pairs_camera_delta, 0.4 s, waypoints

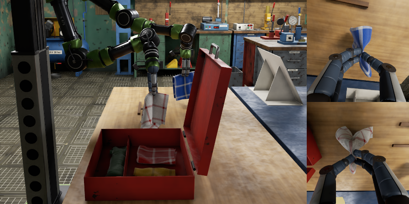R 1 -45 1581, 4 96 27, -10 -27 96, 0, tips 0 -15 143, 12 -2 144, -12 -3 144. L 170 -150 1942, 0 96 27, -7 -27 96, 0, tips 0 16 144, 12 0 144, -12 1 145. Base. Camera 545, 0 -96 -27

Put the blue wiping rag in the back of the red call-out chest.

R: position x=+137 y=+81 z=+31 rotation rx=+1.6 ry=+6.0 rz=-16.9 thumb thumb_x=+0 thumb_y=+10 thumb_z=-4 index index_x=+0 index_y=-7 index_z=-3 middle middle_x=+0 middle_y=-6 middle_z=-4 | L: position x=+0 y=+0 z=+0 thumb thumb_x=+0 thumb_y=-12 thumb_z=-5 index index_x=+0 index_y=+7 index_z=-3 middle middle_x=+0 middle_y=+10 middle_z=-5 | base forward=+0 left=+0 turn_left=+0.0
